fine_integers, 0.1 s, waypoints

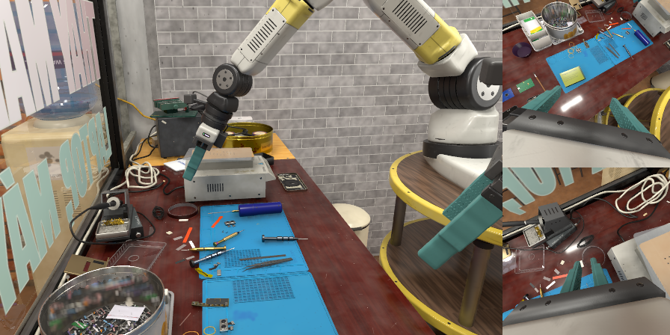R 745 -250 874, 43 -10 -90, -21 -98 0, 22. L 434 326 996, 35 -35 -87, -71 -71 0, 110. Camera 717 689 1221, -13 -93 -34, -99 14 -1
74505,-24961,87449,29934,-3116,7024,2245,43386,32625,99575,26423,-10931,7067,11000

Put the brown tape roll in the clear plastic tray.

76257,-23925,83856,29997,-3043,6976,2245,43343,32576,99615,26411,-10926,7061,11000
